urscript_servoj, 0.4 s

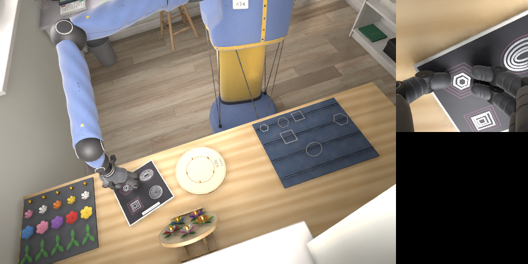R joints 103 61 -125 80 -68 11 18, 766 -663 794, -1 1 -100, -1 100 1, 28, tips 0 -27 159, 15 22 160, -15 25 161. Torso joints 661. Base. Camera 1193 -225 1848, -53 -7 -84, 7 99 -13
servoj([1.7954, 1.0620, -2.1876, 1.3917, -1.1801, 0.1909, 0.3203])
rq_move(208)
set_thumb([0.000, -0.027, 0.159])
set_index([0.015, 0.022, 0.160])
set_middle([-0.015, 0.025, 0.161])
set_torso([0.661])
set_base([0.000, 0.000, 0.0000])

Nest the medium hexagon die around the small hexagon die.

servoj([1.8001, 1.0624, -2.1859, 1.3929, -1.1868, 0.1918, 0.3195])
rq_move(210)
set_thumb([0.000, -0.025, 0.158])
set_index([0.015, 0.022, 0.159])
set_middle([-0.015, 0.024, 0.160])
set_base([0.000, 0.000, -0.0002])
